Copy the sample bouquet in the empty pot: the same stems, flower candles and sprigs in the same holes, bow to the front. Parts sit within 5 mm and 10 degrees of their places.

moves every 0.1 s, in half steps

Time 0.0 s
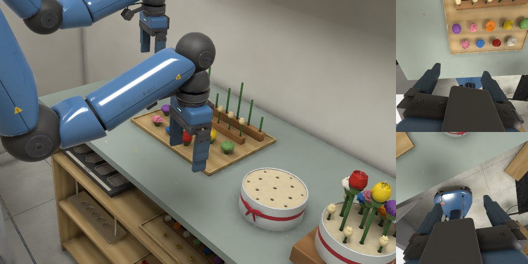C531 R505630438500600500548500412094e439597400 L476623556500600500548500412094e412583513

hold
R495496505501500496500 L490504491503500497500
R484492512503500488500 L476508481505500491500
R472484517505500481500 L456508465508502486500
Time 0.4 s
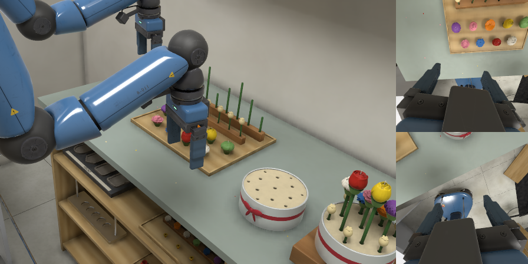C531 R503629440506600502548499412094e437598399 L473624554504600503548500412094e408586510

R463474521509500474500 L435504451513502483500
R459466522512500472500 L423498441514502481500
R459464520514500473500 L419488440512502480500
R462462517513500475500 L422478443512500480500
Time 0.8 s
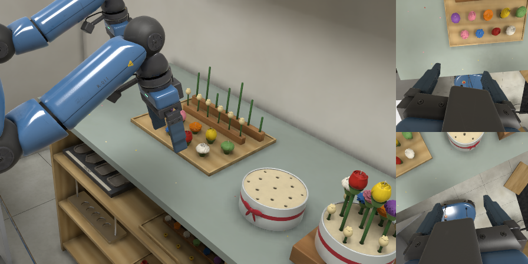C531 R494622445527596511547497412094e425600393 L456623541519597512546502411094e387597496

R465462513512500478500 L426470446511500482500
R468460512514500481500 L427464449511502484500
R469458508515498481500 L429458449510502486500
R472462505512498485500 L437460456508502488500
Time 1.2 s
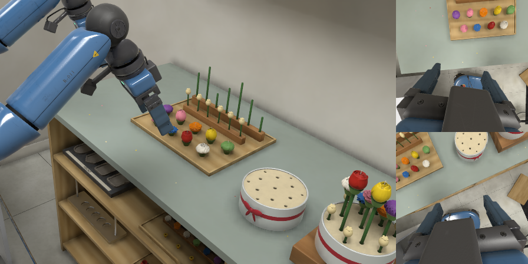C531 R488614447539590519547498412094e416600386 L442616531530593519546504411094e366601482

R477470502510500488500 L451466468505500491500
R487482503506500493500 L472480482504500495500
L491494493
hold
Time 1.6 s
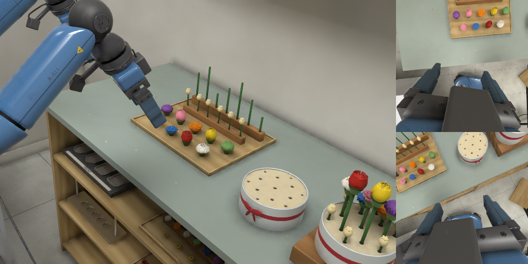C531 R484610447544587524547500412094e413600382 L435611526535591522546504411094e358600477

hold
hold
hold
R497498497
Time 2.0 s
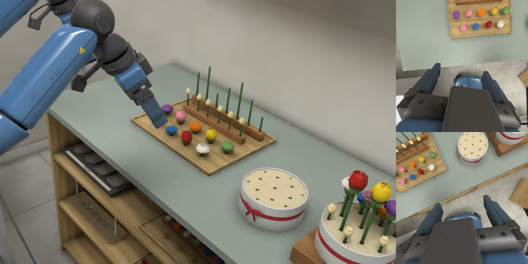C531 R485610447544587523547500412094e413600383 L436611526534591522546504411094e358600477

L497498497
R498500499
hold
hold
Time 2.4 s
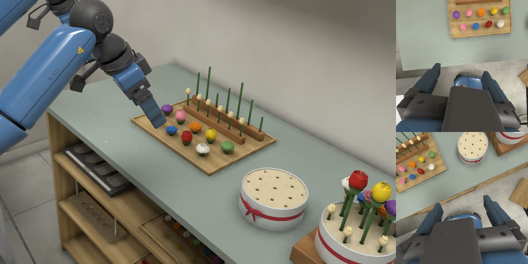C531 R484610447544587523547500412094e413600382 L435611526534591522546504411094e358600477

hold
B501501501
B505506506
B512515514
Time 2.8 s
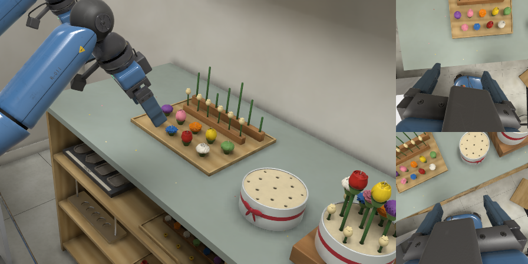C531 R484610450544587524549500413094e414600384 L434610528534591523547505412094e358600478

L500502506 B519525523
B526534531
B531541537
B533545540
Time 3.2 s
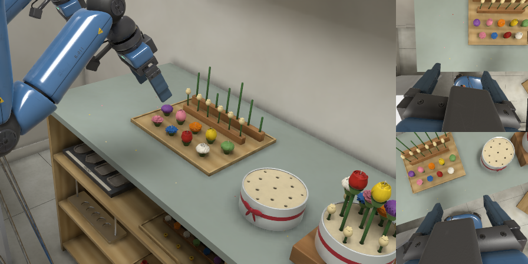C531 R485610481541587528557500418094e420600405 L427611554531591526556504417094e356600494

B534547542
B533545542
B531541539
B526536533
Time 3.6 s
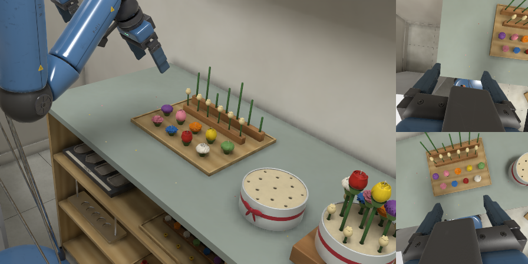C531 R479610518537587533567500425094e425600435 L413611584528591529565504424094e350600515

B521528526
B514519517
B507509508
hold
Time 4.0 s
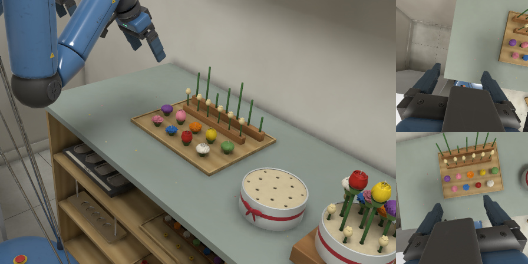C531 R476610532536587534570499428094e426600449 L407611595527591530568504427094e347600525

hold
hold
hold
hold
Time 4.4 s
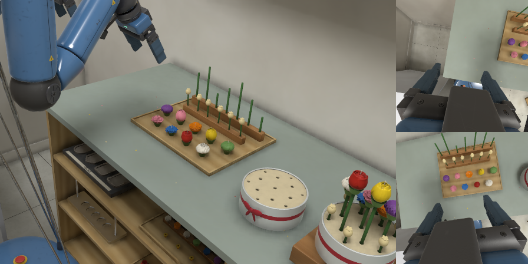C531 R477610530536587535570500428094e426600448 L408611592527591531568504427094e347600524

hold
R499506502e500506500 L499506502e500506500
R501518496e500518500 L501516496e500518500
R500532494e500532500 L500532494e500532500
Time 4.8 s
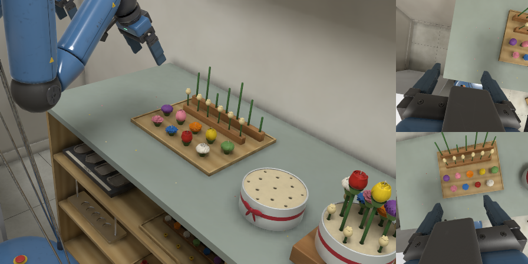C531 R476613531536587534570500428094e426602449 L407614593527591531568504427094e347602525

R501544498e499540498 L501544498e497540497
R499552502e497540495 L499550502e495540495
R499546502e499540496 L499546502e497540497
R499542502e499540498 L499542502e498540499
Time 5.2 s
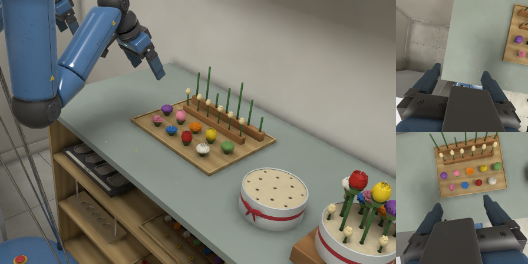C531 R476623530536587535570500428094e425611447 L407624593527591531568504427094e346610524

R500538500e500540500 L500540500e500540500
R501536498e501540502 L501536498e502540501
R501536498e501540502 L501536498e501540502
R500538500e500540500 L500538500e502540501
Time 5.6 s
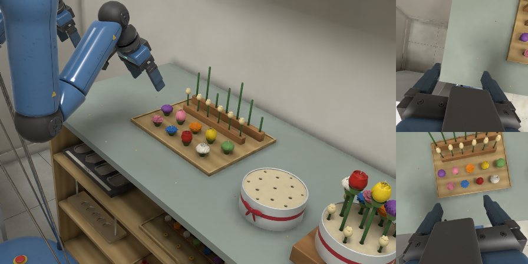C531 R477632530536587535570500428094e425620448 L408633593527591531568504427094e346619524

R498538499e500540500 L499538502e502540501
R498532499e503540505 L499530502e505540505
R500518500e504532507 L500518500e505532505
hold
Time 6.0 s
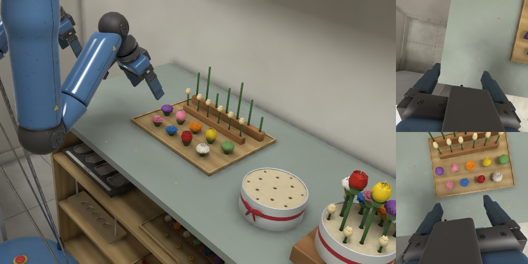C531 R476637530536587535570500428094e426628448 L407639593527591531568504427094e347628525

hold
hold
hold
hold
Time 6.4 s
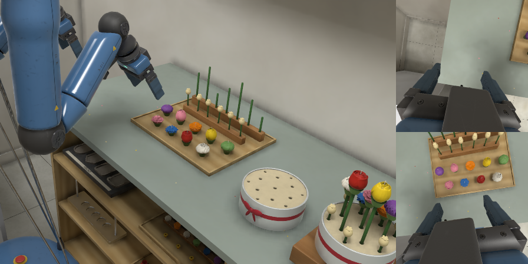C531 R476637530536587535570500428094e426628449 L407638593527591531568504427094e347628525

R524508503500502500460
R553516504500504500460
R579524505500506500460
R595530508500508500500
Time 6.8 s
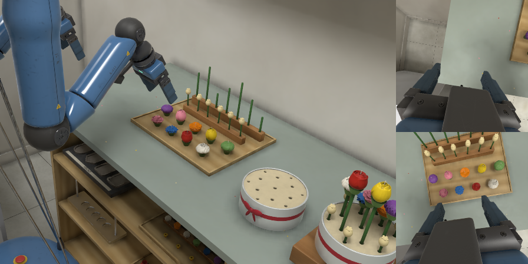C531 R490641531537587533567500426079e427628453 L407638593527591531568504427094e347628525

R602530507500508500460
R604530508501508498463
R604532508501508498500
R604532508501508498500
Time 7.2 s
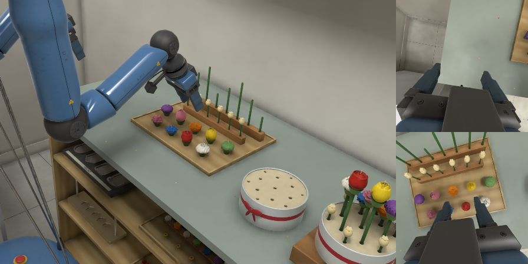C531 R512649533538587531563500422046e436628462 L407638593527591531568504427094e347628525

R604530508501508498500
R604530508500508500500
R602530507500508500500
R595528508501508498500
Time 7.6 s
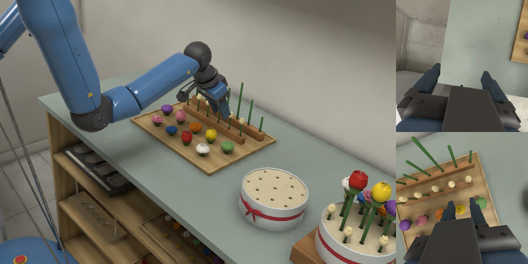C531 R535656535540587529558500418035e448625470 L408638593527591531568504427094e347628525

R575522506501506498500
R553514504501504498500
R529506502
hold
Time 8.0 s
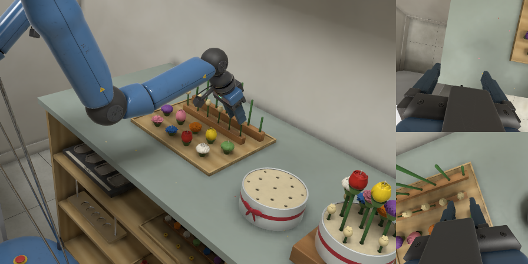C531 R545659536541587528556500417035e456622474 L408639593527591531568504427094e347628525

hold
hold
hold
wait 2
R501500502
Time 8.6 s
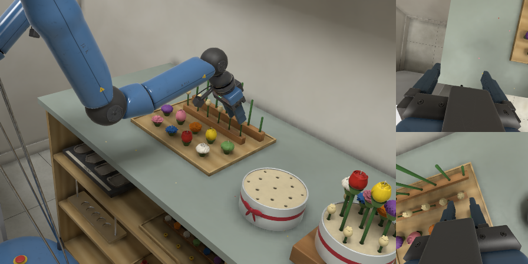C531 R545658536542587528556500417035e456622474 L408639593527591531568504427094e347628525

hold
hold
hold
R511516507
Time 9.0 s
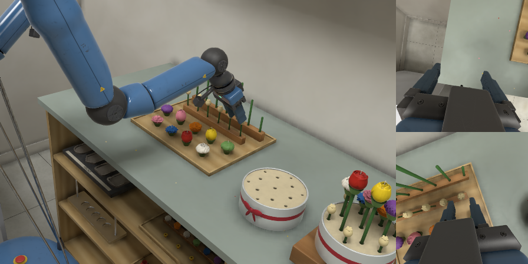C531 R545658536542586528556500417035e456622474 L407639593527591531568504427094e347628525

R521530514
R524532517
R521526514
R512516508
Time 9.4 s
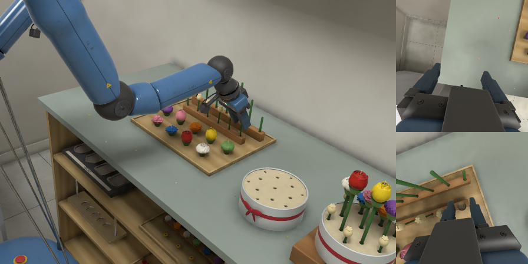C531 R550666540541587528556500417035e460620477 L408639593527591531568504427094e347628525

hold
hold
R498500499500500500466
hold
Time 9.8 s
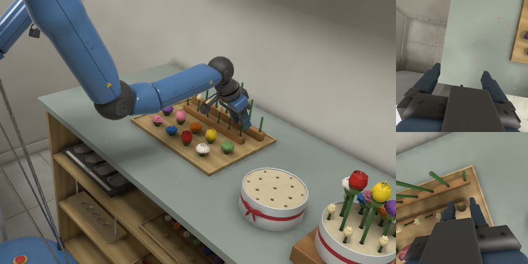C531 R550666540542587528556500417035e460620477 L407638593527591531568504427094e347628525

R500500500
hold
hold
hold
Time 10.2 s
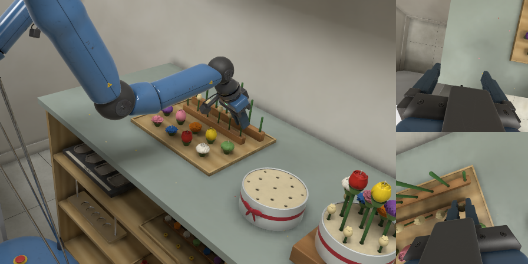C531 R550666540542587528556500417017e460620477 L408639593527591531568504427094e347628525

hold
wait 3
R500474500
R501450496
R507438481
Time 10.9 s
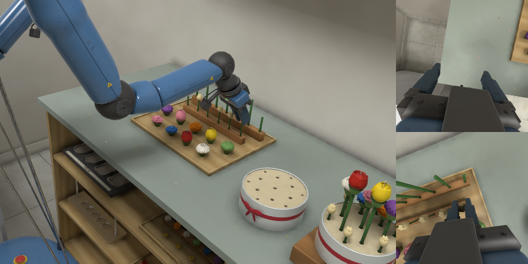C531 R550660540542586528556500417017e461619478 L408639593527591531568504427094e347628525

R514440462
R524450436
R532462415
R536474406
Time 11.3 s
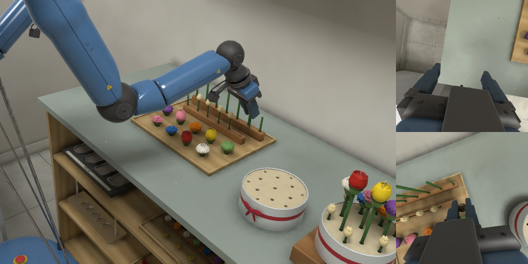C531 R555649527541586528556500417017e463620473 L407639593527591531568504427094e347628525

R539480403
R537482402
R537484404
R537488404
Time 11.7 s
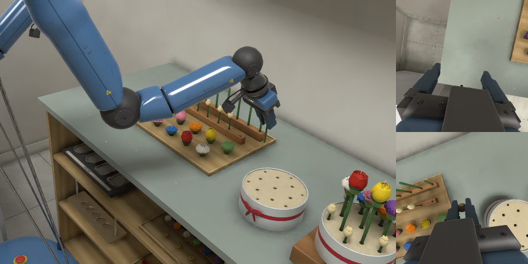C531 R564645505541586528556500417017e466619467 L407639593527591531568504427094e347628525

R537490402499502502500
R537490402
R537490402
R537494402
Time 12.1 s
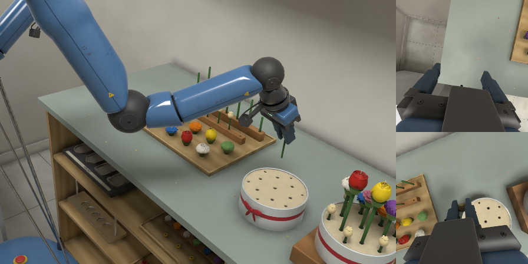C531 R572644484541587528556501417017e472617460 L408639593527591531568504427094e347628525

R537496402
R534502406
R532508415
R523518440
